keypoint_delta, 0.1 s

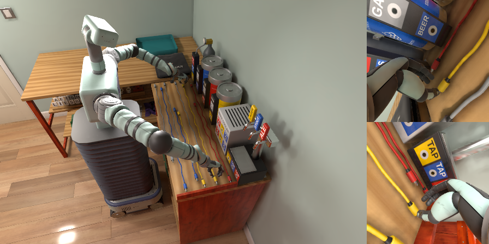R 163 1070 630, 12 95 -30, 98 -6 21, 19, tips 12 24 104, 20 55 105, 5 55 105. L -11 1069 1457, -1 95 33, -98 6 -21, 20, tips 13 -23 104, 20 -55 105, 5 -56 105. Base. Camera 1114, -1 72 69, 100 1 0

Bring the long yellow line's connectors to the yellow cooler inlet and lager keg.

R500514500498499497506498500t500501500i500499500m500499500 L501514496502501499502501498t500500500i500500500m500500499 B500500500
